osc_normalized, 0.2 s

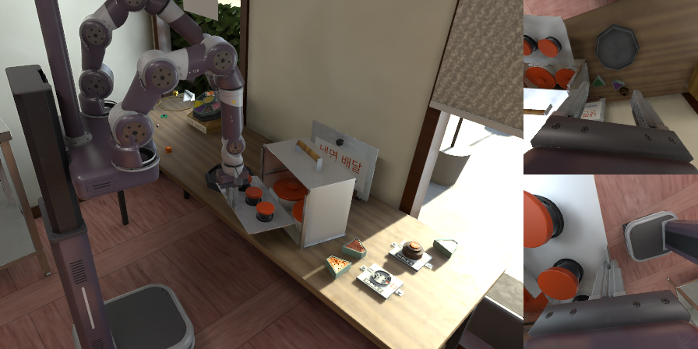R 348 -226 144, -1 1 -100, -99 12 2, 4. L 470 76 362, 24 -6 -97, 26 97 0, 75. Base. Camera -185 -1197 946, 47 70 -53, 85 -53 5

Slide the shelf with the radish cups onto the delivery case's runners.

[0.000, 0.000, 0.000, 0.000, 0.000, 0.000, 1.00, 0.000, 0.000, 0.000, 0.000, 0.000, 0.000, -0.61, 0.000, 0.000, 0.000]
